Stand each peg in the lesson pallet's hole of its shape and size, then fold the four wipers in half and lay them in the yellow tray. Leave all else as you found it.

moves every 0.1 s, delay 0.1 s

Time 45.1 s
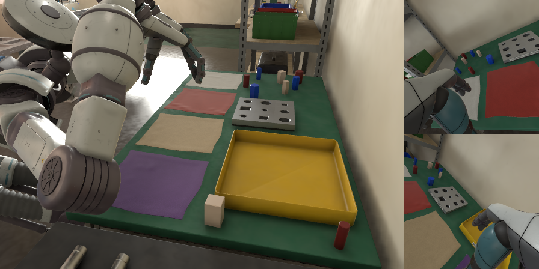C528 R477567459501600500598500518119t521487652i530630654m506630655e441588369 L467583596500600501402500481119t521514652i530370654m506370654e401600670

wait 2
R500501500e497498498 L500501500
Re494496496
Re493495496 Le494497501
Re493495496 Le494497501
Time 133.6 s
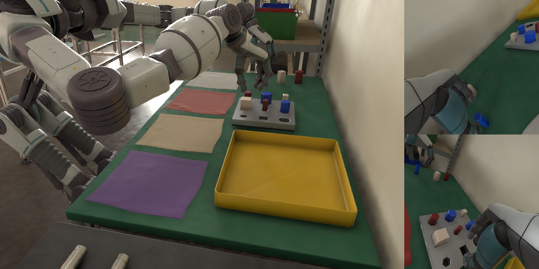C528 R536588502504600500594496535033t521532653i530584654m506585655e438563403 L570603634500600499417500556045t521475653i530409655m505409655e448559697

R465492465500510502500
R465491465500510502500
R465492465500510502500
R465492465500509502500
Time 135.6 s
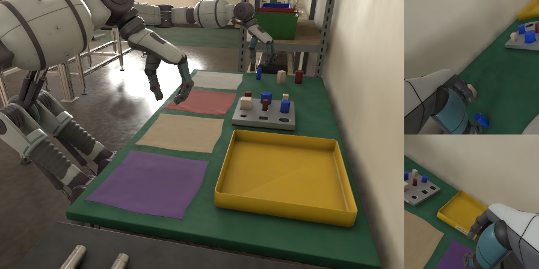C528 R476573443500600500597500477033t521532653i530584654m506585655e366545373 L570603634500600499417500556045t521475653i530409655m505409655e448559697

hold
L500503500
L499507500
L499512500501501500500
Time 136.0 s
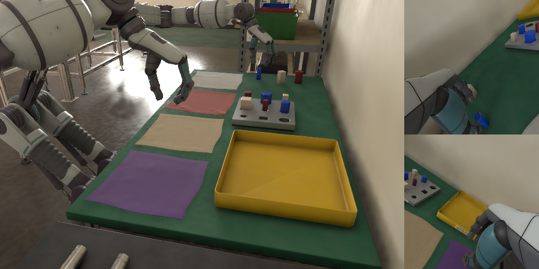C528 R477573443500600500597500477033t521532653i530584654m506585655e366545373 L570603634500600499417500556045t521475653i530409655m505409655e448559697

L500515500
L500517500500501500500
L500516500500501500500
L500513500
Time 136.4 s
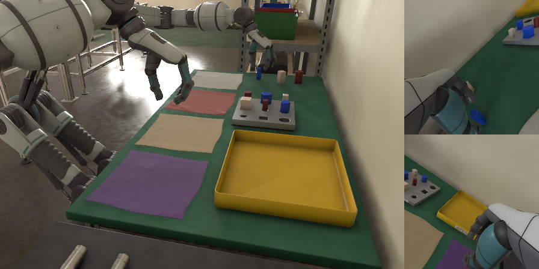C528 R477573443500600500597500477033t521532653i530584654m506585655e366545373 L570610634500600500418500557045t521475653i530409655m505409655e448561697

L499510500500501500500
hold
L500501500
hold
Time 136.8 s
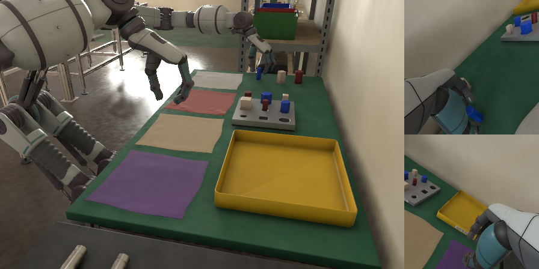C528 R477573443500600500597500477033t521532653i530584654m506585655e366545373 L570613634500600500418500558045t521475653i530409655m505409655e447562697

hold
L500500500t500497500i500502500m500503500
Lt500494500i500505500m500506500
hold
Lt500495500i500505500m500506500
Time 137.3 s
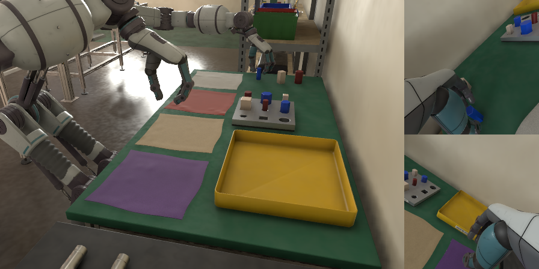C528 R477573443500600500597500477033t521532653i530584654m506585655e366545373 L570613634500600500418500558036t522470653i530413655m505414655e447562697

Lt500496500i500505500m500506500
Lt500496500i500505500m500506500
Lt500496500i500505500m500506500
Lt500495500i500505500m500506500
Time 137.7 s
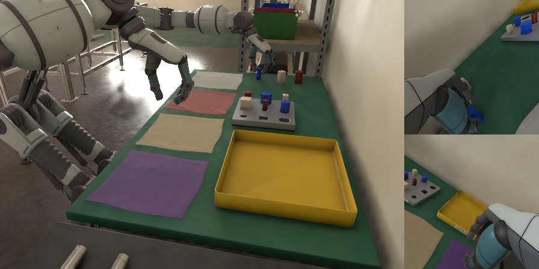C528 R477573443500600500597500477033t521532653i530584654m506585655e366545373 L570613634500600500418500558026t522466653i530419655m505421655e447562697

Lt500495500i500505500m500506500
Lt500495500i500505500m500506500
Lt500495500i500505500m500506500
Lt499500500i500503500m500506500
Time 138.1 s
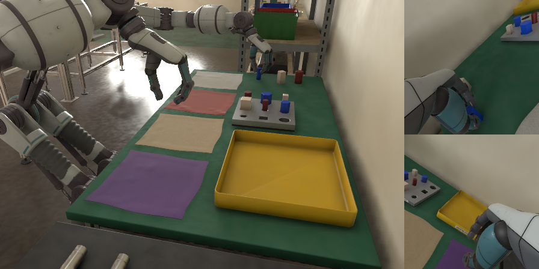C528 R477573443500600500597500477033t521532653i530584654m506585655e366545373 L570613634500600500418500558015t522461654i530424655m505428655e447562697

Li500500499m500506499
Lt500496499i500503499m500501499
Lt501490498i500505499m501501499
Lt501488497i500507499
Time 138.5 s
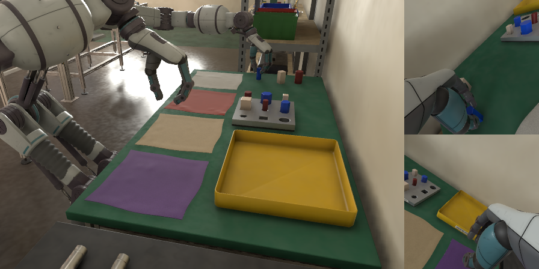C528 R477573443500600500597500477033t521532653i530584654m506585655e366545373 L570613634500600500418500558012t521461654i530425655m506431655e447562697

Lm500502499
Li499507498m500503499
hold
L500499500
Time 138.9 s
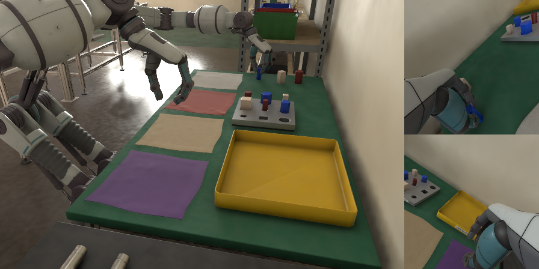C528 R477573443500600500597500477033t521532653i530584654m506585655e366545373 L570613634500600500418500558011t521459653i530424655m506431655e447562697

L500495500
L500490500
L500483500
L500477500
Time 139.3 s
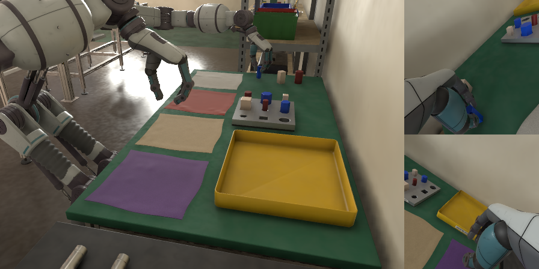C528 R477573443500600500597500477033t521532653i530584654m506585655e366545373 L570609634500600500419500558011t521459653i530424655m506432655e448561697

L500470500
L499467497
L497467487
L493473476e507493497
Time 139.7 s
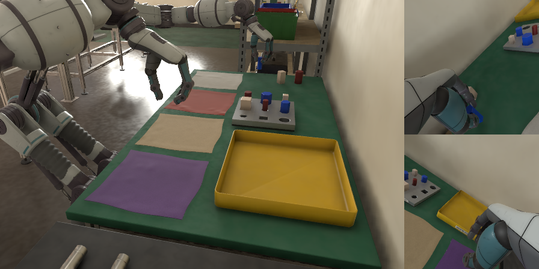C528 R477573443500600500597500477033t521532653i530584654m506585655e366545373 L569596632500600500418500558011t521459653i530424655m506432655e449559696

L491484466500501500500
R500500499500501500500 L489493462
L489500459t502491498i500508498
R500500500 L489500459499501500500t502490497i500509497
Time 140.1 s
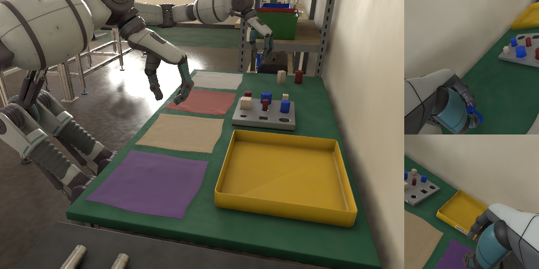C528 R477573442500600500597500476033t521532653i530584654m506585655e367545373 L565592617500600500419500558011t521459653i530425655m506432655e452559694

L489500459t502489497m500503498
L488500458t502487496i499510496
L488500458500501500500i499509497
L489500458e514506488
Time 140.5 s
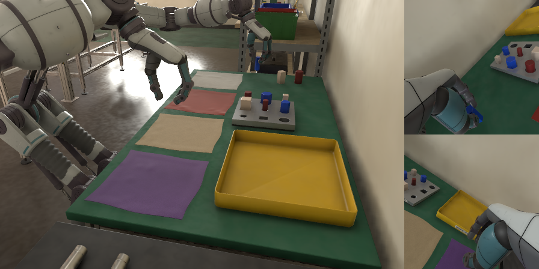C528 R476573442500600500597500476033t521532653i530584654m506585655e366545373 L560592599500600500420500559010t522459653i530425655m506432654e458563690

L489500459499501500500i500510497
L488500459
L488500459499501500500
L489499459
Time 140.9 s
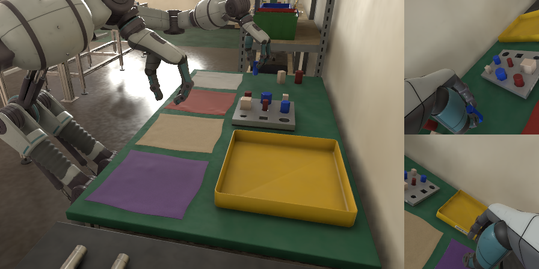C528 R476573442500600500597500476033t521532653i530584654m506585655e366544373 L555592582500600499420501560010t522459653i531425655m506432654e464566683

L489499459499501500500
L489500459
L488500459500501500500e518505480
L488500458500502500500
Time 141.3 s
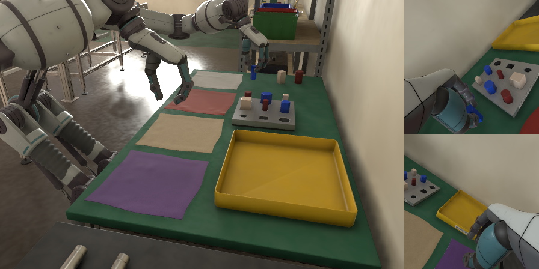C528 R477573442500600500597500476033t521532653i530584654m506585655e366544373 L550592565500600498421501561010t522459653i531425655m506432654e471570675

L489499459
L488501459
L488500459499501499500
L488500459
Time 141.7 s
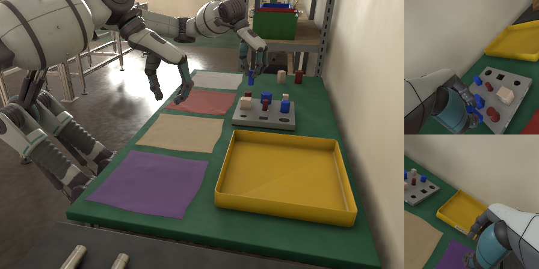C528 R477573442500600500597500476033t521532653i530584654m506585655e366544373 L546592548501600498422502562010t522459653i531425655m506432654e479573664

L488500459
L488500459500501500500e518504470
L489500458e518503468
L489499459e516504469
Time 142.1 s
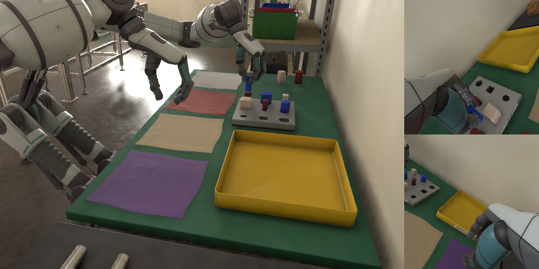C528 R477573442500600500597500476033t521532653i530584654m506585655e367545373 L541592531501600497423502563010t522459653i531425655m506432654e486575652

L488500459499501500500e515505467
L488502460
L490510465
L493516472
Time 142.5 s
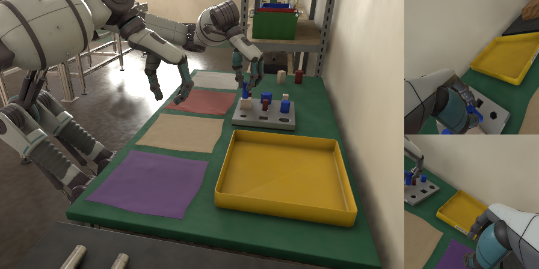C528 R476573442500600500597500476033t521532653i530584654m506585655e367545373 L536594514501600497423503564010t522459653i531425655m506432654e492578638

L496522483
R500500501 L498523493
L499520499
L500514500
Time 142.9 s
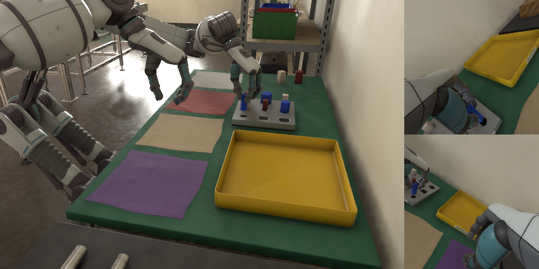C528 R477573443500600500597500476033t521532653i530584654m506585655e367545373 L535602510501600497423503564010t522459653i531425655m506432654e491583635

L499507500
Lt502488497i499511497m500502500
L500500500
hold
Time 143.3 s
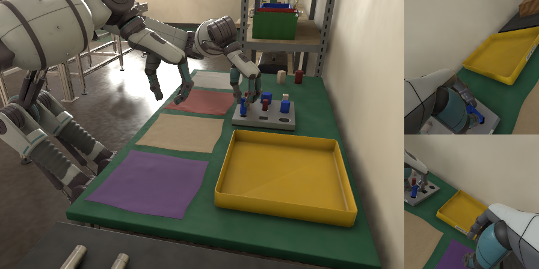C528 R476573443500600500597500476033t521532653i530584654m506585655e367545373 L535604509501600496423503564010t522459653i531425655m505432655e490584635

hold
L501500500499499499500
L501501501499497498500
L500503501
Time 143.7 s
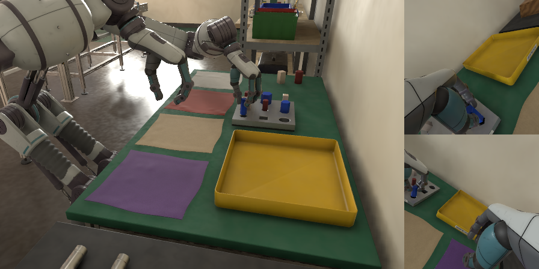C528 R477573443500600500597500476033t521532653i530584654m506585655e367545373 L535605509502600495422504562010t522459653i530425655m505432655e490585636

L500504500
L500504500
L500504500e500498502
L500504500
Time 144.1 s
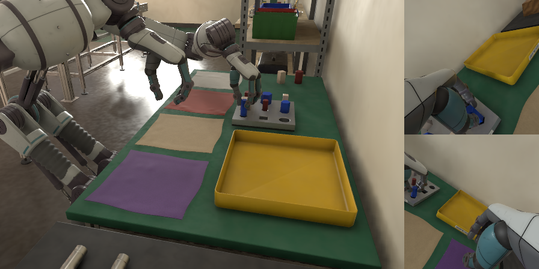C528 R477573443500600500597500476033t521532653i530584654m506585655e367545373 L535606510502600495422505562010t522459653i530425655m505432655e490585636

L500504500
L500504500
L500505500
L500506500
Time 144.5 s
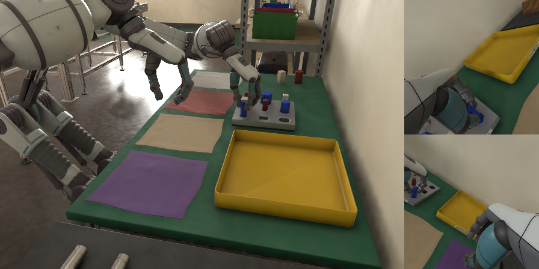C528 R477573443500600500597500476033t521532653i530584654m506585655e366545373 L535608510503600496422505562010t522459653i530425655m505432655e489586636

L500506500
L500505500
L500505500
L500505500
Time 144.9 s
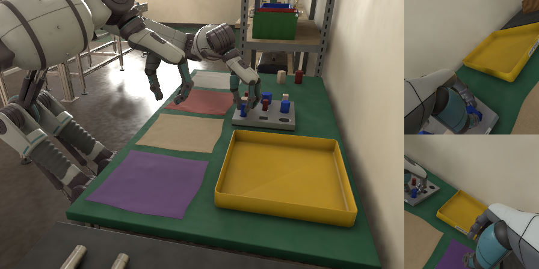C528 R477573443500600500597500476033t521532653i530584654m506585655e366545373 L535610510502600496422505562010t522459653i530425655m505432655e489587637

L500504500
hold
hold
Lt502491497i499508497m500501499
Lt501497499i500503499m500501500
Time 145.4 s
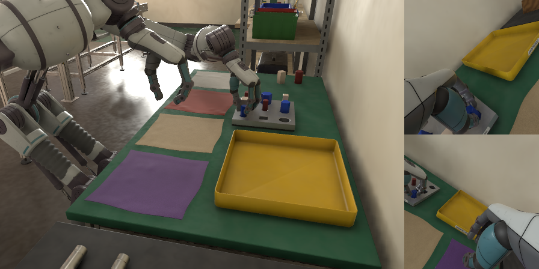C528 R476573443500600500597500476033t521532653i530584654m506585655e366545373 L535611510503600495422505562010t522459653i530425655m505432655e488588637

Lt500501500i500499500m500499500
hold
Lt500501500i500499500m500498500
Li500499500
Lt500503500i500497500m500496500
Lt500507500i500494500m500491500
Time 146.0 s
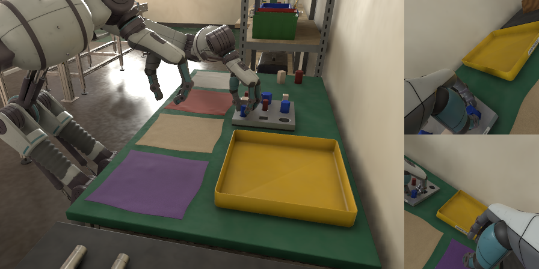C528 R476573443500600500597500476033t521532653i530584654m506585655e366545373 L535611510502600496422505562015t521461653i531423655m505430655e488588637

Lt500509500i500492499m500486500
Li499494499m500487500
Lt500503500
hold
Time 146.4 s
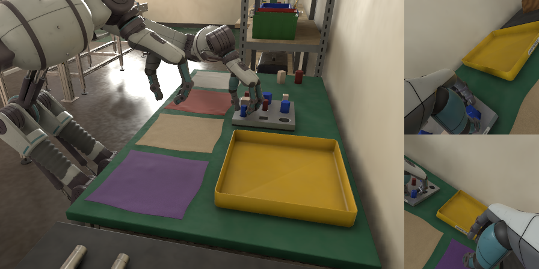C528 R477573443500600500597500476033t521532653i530584654m506585655e366545373 L535611510502600496422505562034t521470653i530415654m505416655e488588637

Lt500499500
hold
Lm501500500
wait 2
L500494500t500504500i500497500m500497500
L500488500t500507500i500493500m500493500
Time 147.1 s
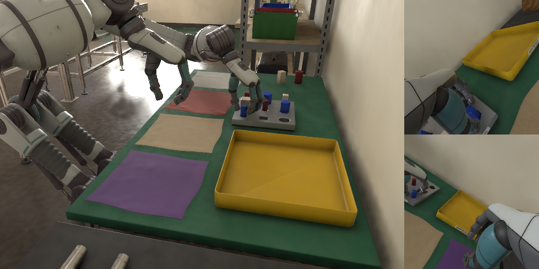C528 R477573443500600500597500476033t521532653i530584654m506585655e366545373 L535611510502600496422505562035t521470653i530414654m506414655e489587637

L500480500t500507500
L500475500
L502469504
L506468511e506481506
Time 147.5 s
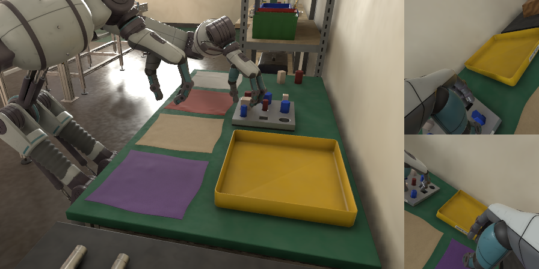C528 R476573443500600500597500476033t521532653i530584654m506585655e366545373 L536601510503600495422505562048t521476653i530408654m506407655e491583636

L513476524e500483518
L519489536e493488527
L523498542e488493532
L523500542500498501500e487493531
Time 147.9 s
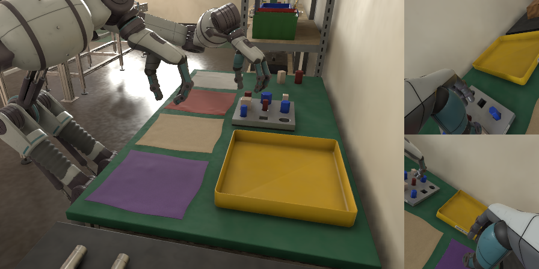C528 R476573443500600500597500476033t521532653i530584654m506585655e366545373 L543594523503600496422505562048t521476653i530408654m506407655e489578646

L523501542500493501500
L523501541500489500500
L523501542500487500500
L522501542501486501500
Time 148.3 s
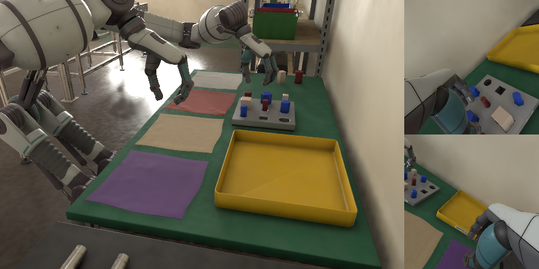C528 R476573442500600500597500476033t521532653i530584654m506585655e366544373 L552594540502600496414504551048t521476653i530408654m506407655e484576656

L522502542501485501500
L523501541501486500500e491493517
L523501542501486500500e491492517
L523500542501486500500e492493515
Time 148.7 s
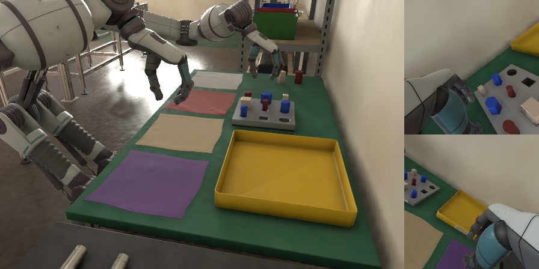C528 R477573443500600500597500476033t521532653i530584654m506585655e366544373 L562595558502600497405503532048t521476653i530408654m506407655e480573663

L522501542501486501500e492495513
L523501541501486501500e493495511
L523501541501486500500e494495510
L523501541501486500500e494497509
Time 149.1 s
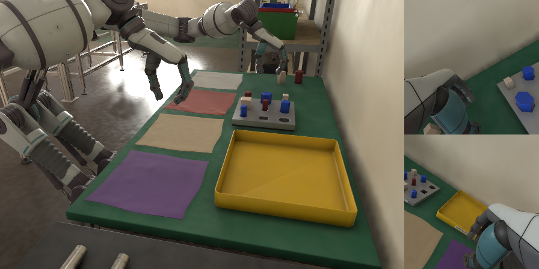C528 R477573443500600500597500476033t521532653i530584654m506585655e366544373 L571595576501600498401501512049t521476653i530408654m506407655e477571668

L522501542501486500500e495496508
L522501542501486500500e496495507
L522502542501486500500e497496505
L523501542501486500500e499495503
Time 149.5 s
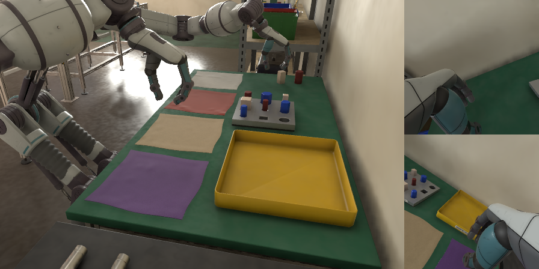C528 R476573443500600500597500476033t521532653i530584654m506585655e366544373 L581596593501600499400501492049t521476653i530408654m506407655e475570671

L523501542501486500500
L522501541501486500500
L521502539501487500500
L520503535501489500500
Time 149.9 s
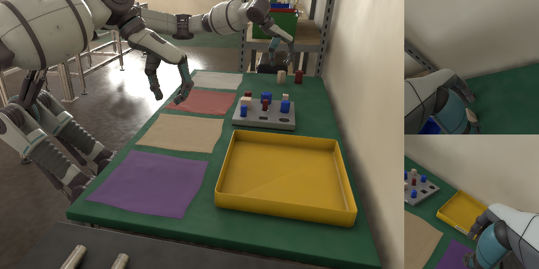C528 R476573443500600500597500476033t521532653i530584654m506585655e366544373 L590596611500600499404500472049t521476653i530408654m506407655e475568672

L516507528501492500500
L511512520
L505515511
L502514504e497501503
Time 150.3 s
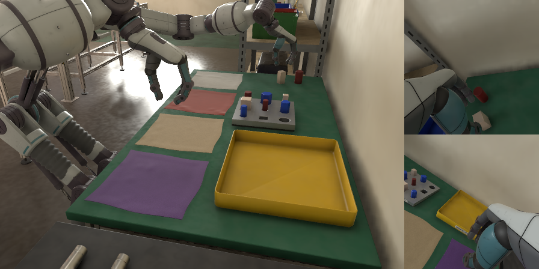C528 R477573443500600500597500476033t521532653i530584654m506585655e366544373 L595601620500600500406500465049t521476653i530408654m506407655e475569671

L500508501
L500502500500499500500
hold
hold
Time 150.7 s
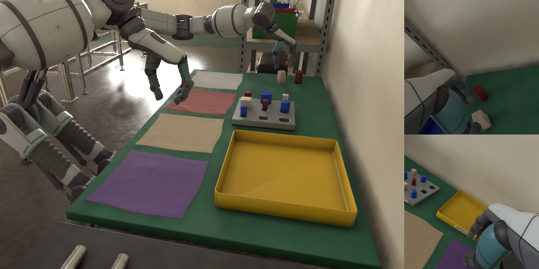C528 R476573443500600500597500476033t521532653i530584654m506585655e366544373 L595603620500600500406500465049t521476653i530408654m506407655e475569672

L500503500
L500507500500501500500
L499512500500502500500
L499515500
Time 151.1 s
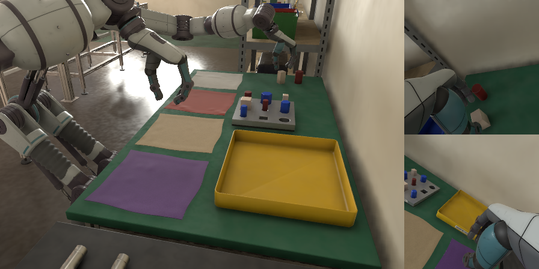C528 R477573443500600500597500476033t521532653i530584654m506585655e366544373 L595605620500600500406500466049t521476653i530408654m506407655e474570672

L499517500500502500500
L499517500500502500500
L500513500
L500509500500501499500
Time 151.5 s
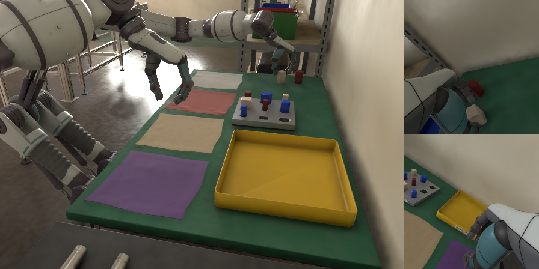C528 R477573443500600500597500476033t521532653i530584654m506585655e366544373 L595612620500600500405500468049t521476653i530408654m506407655e473573672

L500505500
hold
L500500500
hold
Lt500497500i500501500m500502500
Lt500494500i500504500m500505500
Lt500494500m500505500
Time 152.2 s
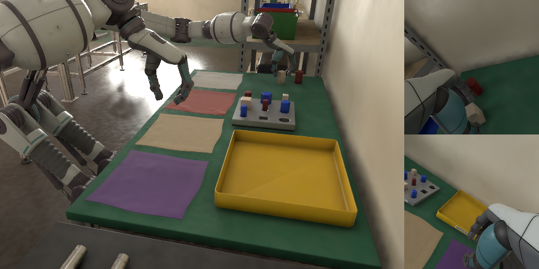C528 R477573443500600500597500476033t521532653i530584654m506585655e366544373 L595613620501600500405501469047t521475653i530408654m506408655e472573673

Lt500495500i500504500m500505500
Lt500496500i500504500m500505500
Lt500496500i500504500m500505500
Lt500496500i500504500m500505500
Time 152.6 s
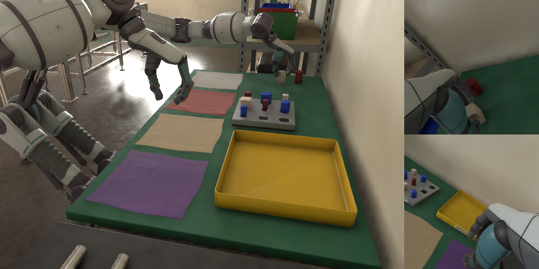C528 R477573443500600500597500476033t521532653i530584654m506585655e366544373 L595613620501600500405501469034t521469653i530413654m506415655e472573673

Lt500496500i500504500m500505500
Lt500496500i500504500m500505500
Lt500496500i500504500m500505500
Lt500501500i500504501m500500499
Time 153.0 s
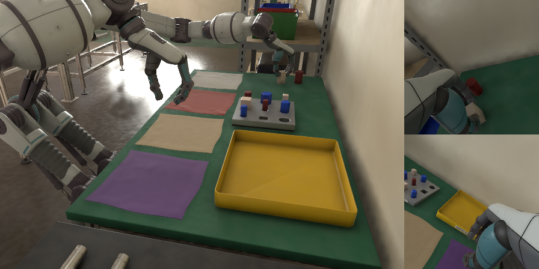C528 R476573443500600500597500476033t521532653i530584654m506585655e366544373 L595613620501600500405501469026t522465654i530418654m506420655e472573673

Li500504500
Lt500495499i500501500m500503499
Lt500489497i500502498m500505499
Lt501485496i500505498m500506499
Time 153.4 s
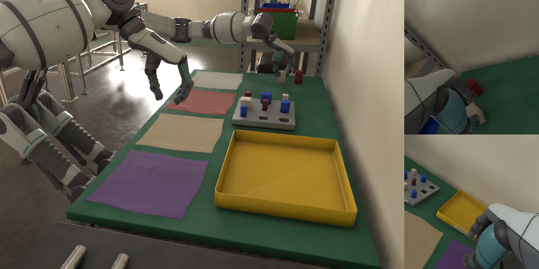C528 R477573443500600500597500476033t521532653i530584654m506585655e366544373 L595613620501600500405501469025t522466654i530420655m506421654e472573673

hold
Lt500488497i500507498
L500499500
L500495500
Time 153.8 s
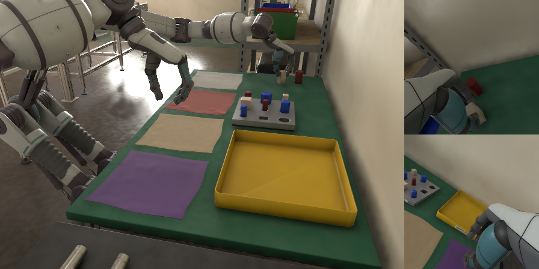C528 R477573443500600500597500476033t521532653i530584654m506585655e366544373 L595613620501600500405501469023t522463653i530419654m506421655e472573673

L500490500
L500483500
L500478500
L500471499e505488500
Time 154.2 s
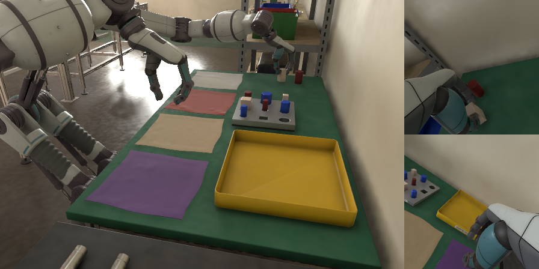C528 R477573443500600500597500476033t521532653i530584654m506585655e366544373 L595608620501600500405501469023t522464653i530420654m506421655e473571673

L499467497e506486499
L496467490
L493471480500501501500
L490482470500503501500
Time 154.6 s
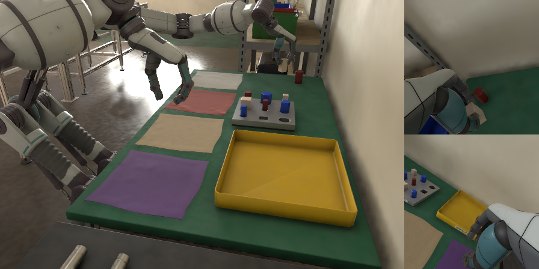C528 R476573443500600500597500476033t521532653i530584654m506585655e366544373 L593595617501600500405501469023t522464653i530420654m506421655e475567671

L488492464500505500500
L486499462500507500500
L486500462500507500500e506502492
L486500462500506500500e507501491
